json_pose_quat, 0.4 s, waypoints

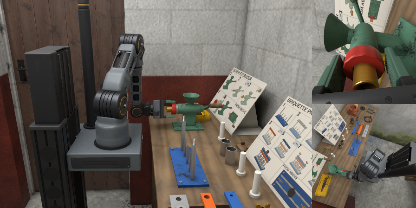R 338 271 905, 100 4 0, 1 -35 -94, 64. Base. Camera 213 -995 1366, 3 95 -32, 100 -3 1
{"arm": {"position": [0.338, 0.271, 0.905], "rotation": [0.413, -0.588, 0.393, -0.573], "gripper": 0.064}, "base": [0.000, 0.000, 0.000]}

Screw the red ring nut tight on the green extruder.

{"arm": {"position": [0.338, 0.272, 0.905], "rotation": [0.418, -0.585, 0.398, -0.570], "gripper": 0.049}}
